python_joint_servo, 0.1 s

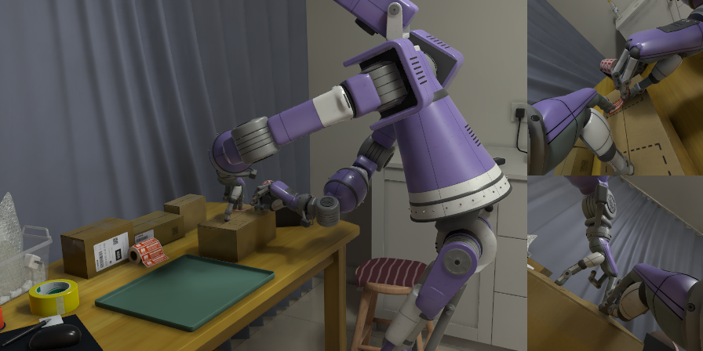R joints 50 21 -91 88 111 85 -69, 483 -16 120, 88 -3 -47, 47 -1 88, 1, tips 15 39 124, 24 55 126, 7 55 125, -10 43 56. L joints 85 33 -91 81 85 -36 -36, 536 39 107, 18 3 -98, -23 97 -2, 96, tips 15 9 122, 24 -106 124, 6 -106 125, -10 -40 66. Torso joints 482. Base. Camera -400 1697 682, 43 -87 -24, -90 -44 -3
right.servo_j([0.868, 0.367, -1.594, 1.538, 1.930, 1.482, -1.197])
right.gripper.move(0.001)
right.move_thumb(0.015, 0.039, 0.124)
right.move_index(0.024, 0.055, 0.126)
right.move_middle(0.007, 0.055, 0.125)
right.move_ring(-0.010, 0.043, 0.056)
left.servo_j([1.490, 0.568, -1.585, 1.417, 1.475, -0.628, -0.634])
left.gripper.move(0.096)
left.move_thumb(0.015, 0.009, 0.122)
left.move_index(0.024, -0.106, 0.124)
left.move_middle(0.006, -0.106, 0.125)
left.move_ring(-0.010, -0.040, 0.066)
torso.move(0.482)
base.move(0.000, 0.000, 0.000)

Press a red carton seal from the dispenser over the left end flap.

right.servo_j([0.870, 0.367, -1.593, 1.539, 1.932, 1.480, -1.199])
right.gripper.move(0.015)
right.move_thumb(0.015, 0.030, 0.124)
right.move_index(0.024, 0.062, 0.126)
right.move_middle(0.007, 0.062, 0.125)
right.move_ring(-0.010, 0.041, 0.061)
left.servo_j([1.478, 0.563, -1.585, 1.400, 1.483, -0.620, -0.653])
left.move_thumb(0.016, 0.008, 0.123)
left.move_index(0.024, -0.108, 0.123)
left.move_middle(0.007, -0.106, 0.126)
